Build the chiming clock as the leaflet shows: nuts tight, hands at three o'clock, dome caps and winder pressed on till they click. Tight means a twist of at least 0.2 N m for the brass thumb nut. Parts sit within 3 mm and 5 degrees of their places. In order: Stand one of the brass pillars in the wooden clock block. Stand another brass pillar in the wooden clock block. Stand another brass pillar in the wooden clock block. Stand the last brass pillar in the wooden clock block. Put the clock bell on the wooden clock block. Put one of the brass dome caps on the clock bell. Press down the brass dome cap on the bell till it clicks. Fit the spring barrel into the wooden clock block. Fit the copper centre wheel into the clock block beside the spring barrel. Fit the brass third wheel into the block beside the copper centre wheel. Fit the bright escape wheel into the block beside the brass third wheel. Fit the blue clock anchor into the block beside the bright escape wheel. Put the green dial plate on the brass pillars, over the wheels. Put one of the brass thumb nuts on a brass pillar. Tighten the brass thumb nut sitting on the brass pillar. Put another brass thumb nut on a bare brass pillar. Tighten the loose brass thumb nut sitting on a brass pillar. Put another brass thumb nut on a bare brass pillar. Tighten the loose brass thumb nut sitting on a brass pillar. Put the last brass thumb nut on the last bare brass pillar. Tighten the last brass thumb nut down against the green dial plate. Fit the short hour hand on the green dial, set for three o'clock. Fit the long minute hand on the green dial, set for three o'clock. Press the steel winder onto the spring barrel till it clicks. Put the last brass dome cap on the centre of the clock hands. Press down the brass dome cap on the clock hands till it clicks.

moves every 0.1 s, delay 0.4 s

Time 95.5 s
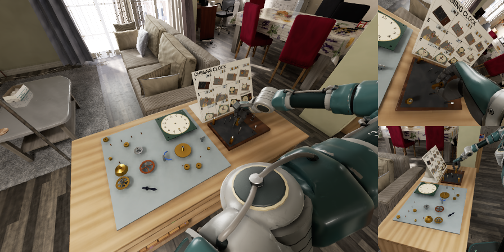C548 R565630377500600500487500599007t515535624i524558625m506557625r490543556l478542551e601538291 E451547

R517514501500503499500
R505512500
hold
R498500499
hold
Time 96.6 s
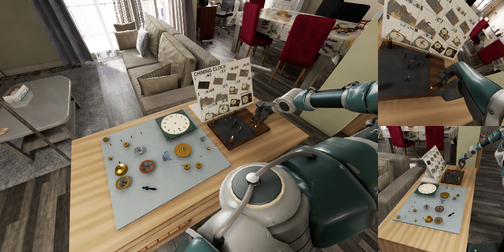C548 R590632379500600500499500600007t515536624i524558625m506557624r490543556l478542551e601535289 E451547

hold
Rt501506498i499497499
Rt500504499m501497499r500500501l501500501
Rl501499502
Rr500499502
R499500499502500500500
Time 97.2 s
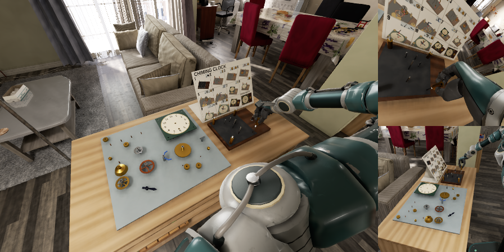C548 R589632379500600500499500600007t515536624i524558625m506557625r490543556l478542551e601535289 E451547

R499502499503500500500
R498502498504500500500t501506498
R498502497504500500500
R498501498
R499501498
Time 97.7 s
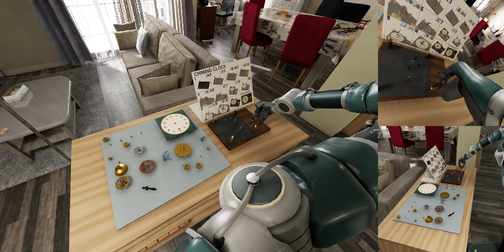C548 R589632379500600501499499600008t515535624i524558625m507557625r490542558l478541552e601535289 E451547

R499503499
R498506499
R498505499
hold
R499502499t500507498m499497499r500501499
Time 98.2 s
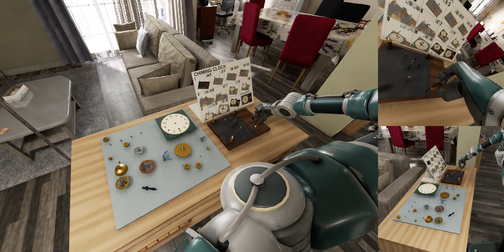C548 R589633379500600506499494600008t515535624i524558625m507557625r490542558l478541552e603537287 E451547

Rt500508498i499496499l500501499
Rr500501498
hold
Rt501507498
hold
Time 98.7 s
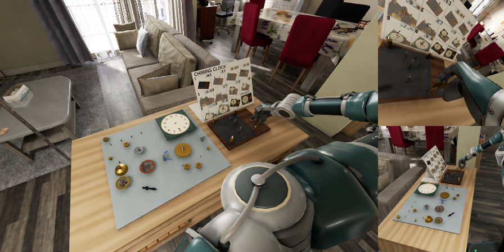C548 R589635379500600506499494600007t515535624i524558625m506557625r490542558l478541552e603539287 E451547

hold
R499502499500500499500
hold
Rt500504499i499496499m500498500
Rr500500501
Rr500499501l501499501
Rm500498499r500499501
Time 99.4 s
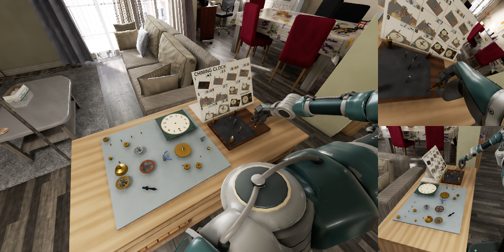C548 R589635379500600506499494600007t515536624i524559625m506557625r490543556l478542551e603539287 E451547

R499502499
R499510499
R498518499
R498523499
R499523499
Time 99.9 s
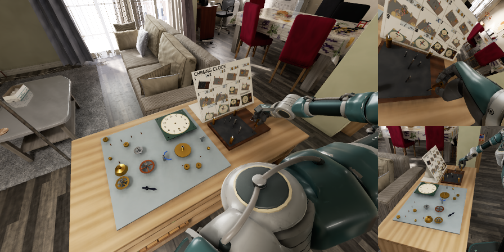C548 R589635379501600506499494600008t515535624i524558626m506557626r490542557l478541552e603539287 E451547

R498521499
R498516500
R498509499
Rt501506499m500497499
hold
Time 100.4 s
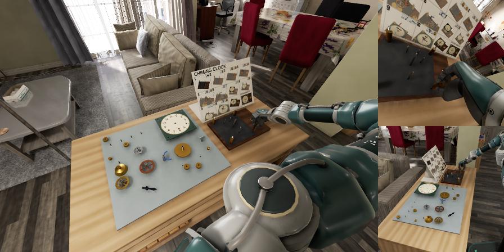C548 R589644379501600506499494600007t515535624i523558626m506557626r490542558l478541552e604546288 E451547

hold
Rt501503499i500498499m500498499
Rt500501500i500499500m500499500
Rt500499500i500501500m500501500
Rt500498500i500502500m500502500
Rt500498500i500502500m500502500
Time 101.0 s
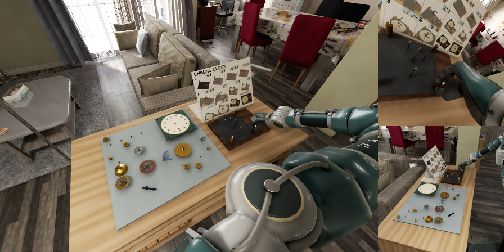C548 R589649379501600506499494600007t514535624i523558626m506558626r490542558l478541552e604550289 E451547

Rt500497500i500503500m500502500
Rt500494500i500506500m500508499r500500502l500500502
Rt501495500m500507499r500498503l500499504
Rm500504500r500497504l500499503
Rr500498504
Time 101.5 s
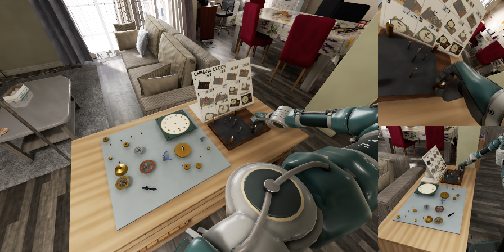C548 R589649379501600506499494600012t514533625i524560626m506560626r490542558l478541552e604550289 E451547

Rr500500502l500500502
Rr500500502
Rr500500502
Rr500500502l501500502
hold
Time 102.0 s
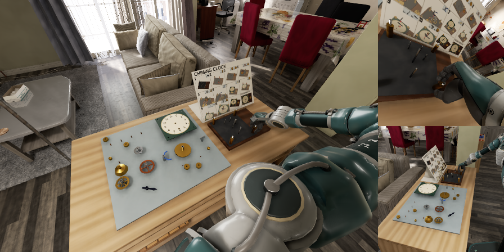C548 R589649379500600506499494600024t515528625i524566626m506567626r490539562l478540556e604550289 E451547

Rr500501501
Rr500501501l500499501
R500500500
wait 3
R499488499
R497476498t500498500i500502500m501502500
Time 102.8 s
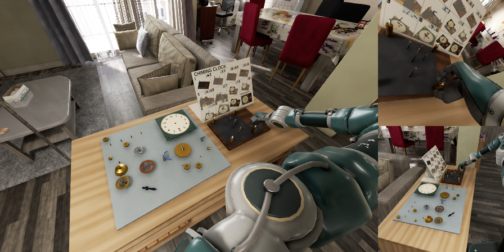C548 R589649379501600506499494600024t515528625i524566626m506567626r490540566l478539560e604550289 E451547

R488470495500498500500t500496500i500504500m501503500
R475473492500495500500
R462477488500492500500
R453482485499489500500
R448486484499488500500
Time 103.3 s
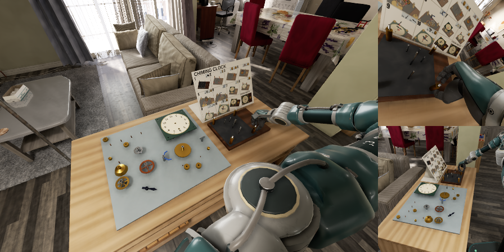C548 R589643379501600506499494600026t515527625i524567626m506568626r490540566l478539560e604546288 E451547

R447490483499488500500
R446493483499488500500
R446495483499488499500e500508507
R446498483499488500500
R446499483500488500500
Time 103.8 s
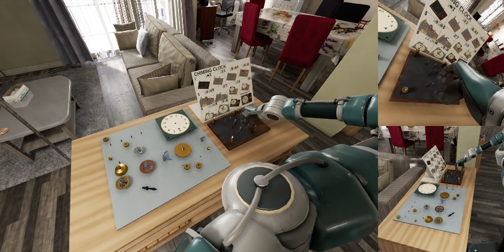C548 R568632372500600505482495598031t515524625i524570626m507570626r490540566l478539560e604540285 E451547

R446500483500488500500
R446500483499488500500
R447500483499488500500
R447500482499487499500
R446499482500488500500
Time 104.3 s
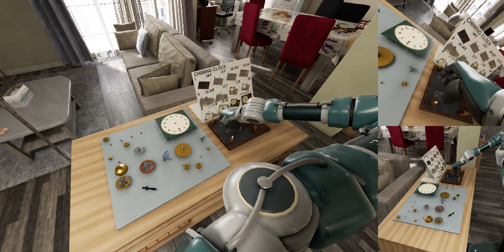C548 R541631364500600504462496592031t515524625i524570626m507570626r490540566l478539560e604544289 E451547

R446500482500488500500
R446500483499488500500
R447500483499488500500
R447499483499488500500
R447499482500488500500
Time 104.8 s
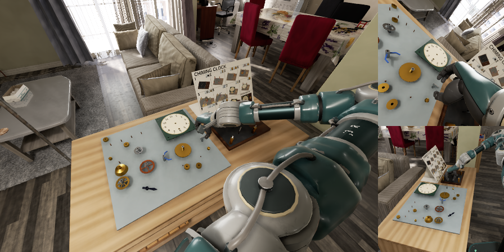C548 R514631355500600504443497582031t515524625i524570626m507570626r490540566l478539560e598549302 E451547

R447500482500488500500
R447500482500488500500
R447499482500488500500
R447499482500488500500e458512528
R448499482499488500500
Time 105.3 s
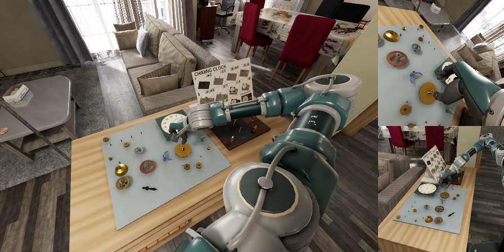C548 R487631347500600502427499568031t515524625i524570626m507570626r490540566l478539560e585556320 E451547

R448500483500488500500
R448502482499488500500
R448505482500487500500
R448508482500488501500
R449512482500489501500e449511508
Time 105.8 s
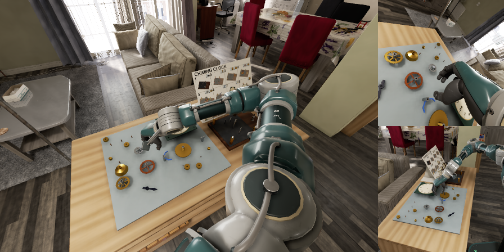C548 R460631338500600501414500551031t515524625i524570626m507570626r490540566l478539560e564564335 E451547

R451514483499489501500e451509505
R455515485500489501500e455508502
R469518489500492500500
R483518493500496500500
R495513496
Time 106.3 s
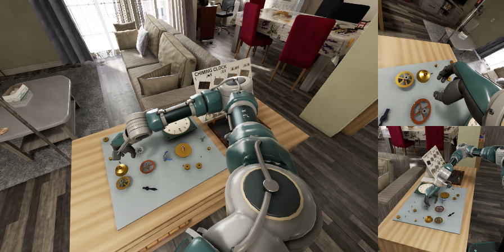C548 R434636330500600500405500532031t515524625i524570626m507570626r490540566l478539560e538570342 E451547

R499505498
hold
hold
hold
hold
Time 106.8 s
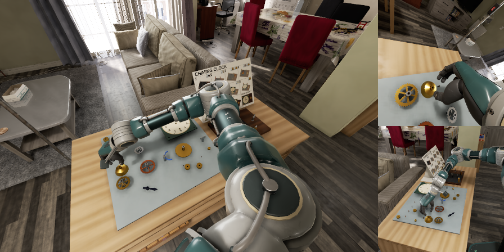C548 R422643326501600500403501523031t515524625i524570626m507570626r490540566l478539560e523574343 E451547

hold
hold
hold
R501499499
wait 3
R500507498t500503500i500497500m500498500
R500514498t501507499i500497499m500496499r500500499l501500499
R501519498t500503500i500497500r500499500l501500500
R500517499t500502500r500499500
R500515498t500505499i500497500m499497499r500500499l500501499
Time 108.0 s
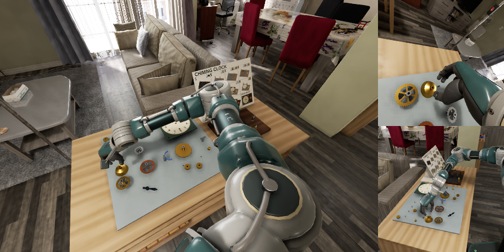C548 R422643326500600500403500523031t515524625i524570626m507570626r490540566l478539560e523574343 E451547

R500512498t500501500i500499500m499500500r500501500l500501500
R501508499t500504499i500497499m500498500r500501499l500500499
Rt500498501i500499500m500500501r500500501l500500501
hold
Rt500500501i500499500m500498500l500500501
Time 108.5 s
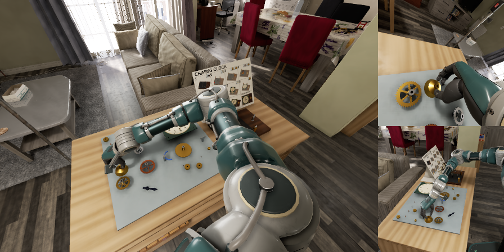C548 R422651326500600500403500523021t515529624i524566626m506565625r490540566l479539559e522579341 E451547

Rt500505500i500495500m500495500
Rt500506500m500495500
Rt500506500i500495500m500495500
Rt500503500i500495500m500495500
Rt500500499i500495500m500494499
Ri499500500m500494499
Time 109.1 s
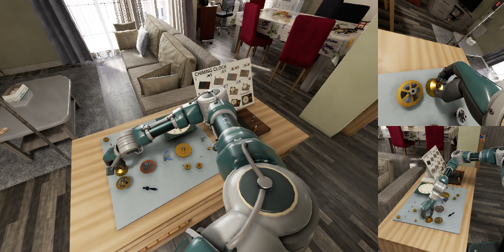C548 R422653326500600500403500523016t515531625i524563625m506562625r490540566l478539560e522580341 E451547

Rm500494499
Ri500501500m500495500
Rt500504499i500498499m500500499
Rt500509498i500495499m500499499r500500498l501500498
Rt501510498r500500497
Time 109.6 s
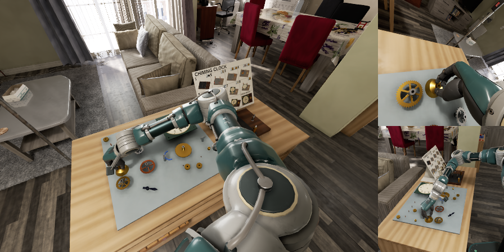C548 R422653326500600500403500523009t515532625i524557626m506556625r490540566l478539560e522580341 E451547

Rm500497499r500500497l501500497
R500498499r500500497
R501488499t500508498r500500497l500500498
R503476501t500506498r500500497l500500498
R513467506500503501500t500505499l500500498
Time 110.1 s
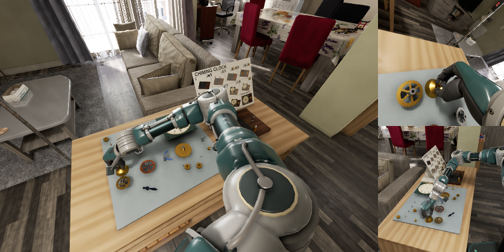C548 R422653326500600500403500523007t515533625i524556625m506555625r490540564l479539558e522580341 E451547

R525465510500506500500t500504499i499497499m500498499r500501498l500501498e529479504
R535464515500509500500t500505499e538478502
R540465517500510500500t501507498m500497499e543478499
R544469518500510500500r499501499
R546474519500510499500l500501499
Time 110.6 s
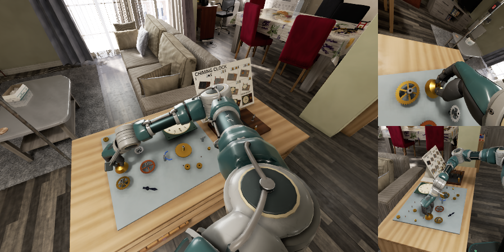C548 R425645327500600500403500524007t515534625i524556626m506555625r490540560l479539555e526576342 E451547

R548481521500511499500i499496498r500501499
R550488522500512499500r500501499
R551494522500513500500
R552498522500513500500
R552500522500512499500
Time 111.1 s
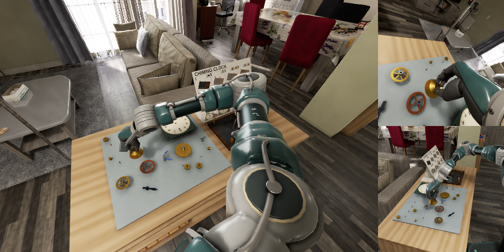C548 R443630335499600500408499539006t516534625i524556626m507554625r490541559l479540553e548566341 E451547

R552500522500512499500
R551499522500512500500
R551499522500513500500
R552499523500513499500
R552499523500513499500e529492471
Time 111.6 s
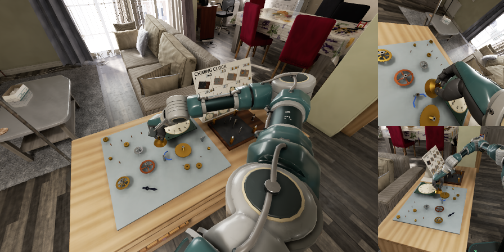C548 R468626347499600500418499558006t516534625i524556625m507554625r490542558l478541553e572561330 E451547

R552500523500512500500
R551500522500512500500
R552500522501512499500
R551498522501512500500
R552499522500513500500e514494478
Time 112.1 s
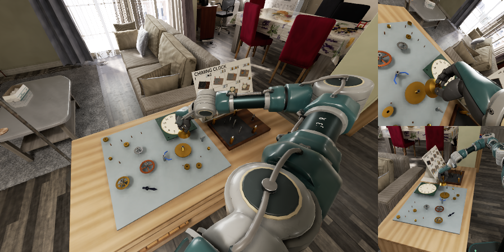C548 R495626359500600500433500574006t516534625i524556625m507554625r490542558l478541553e589555316 E451547

R552499522500513500500e510496482
R552500523500512499500e508496485
R552500523500512499500e506497488
R551499523500513500500
R551499522501513500500
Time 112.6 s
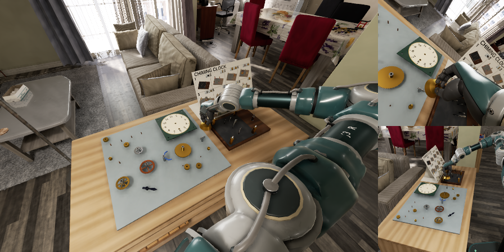C548 R521626371500600500451500587006t516534625i524556625m507554625r490542558l478541553e598552303 E451547

R551500522501512499500
R551499522500512499500
R551500523500512500500e499504503
R551502523501513500500e498507506
R550504523501513499500e496506509
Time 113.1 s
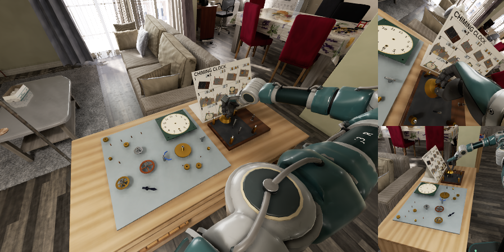C548 R548626383499600500471500596006t516534625i524556625m507554625r490542558l478541553e601549296 E451547

R550506522500512499500e494507513
R548508521500512499500
R543510520501511500500
R530514513501507499500
R515517506501504499500
